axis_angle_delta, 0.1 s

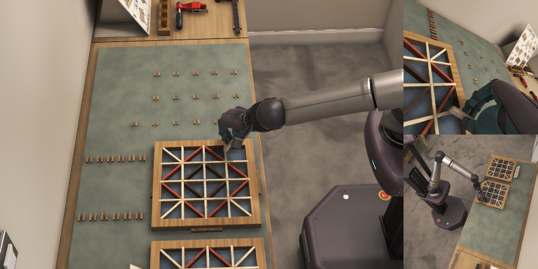R 564 50 67, -3 -10 -99, 73 -68 5, 1, tips 15 38 124, 24 54 125, 7 55 125, -11 43 56, -22 41 51. Base. Camera 658 1020 1254, -1 -64 -77, -100 3 -2

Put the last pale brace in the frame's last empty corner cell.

position: -1.1 1.8 -0.7; rotation: -0.12 0.20 -0.97 2.1; gripper: 0.0; thumb: 0.2 1.5 -0.6; index: -0.2 -0.8 -0.3; middle: -0.1 -0.7 -0.3; ring: 0.0 0.0 0.0; little: 0.1 -0.1 0.1
base: 0.0 0.0 0.0
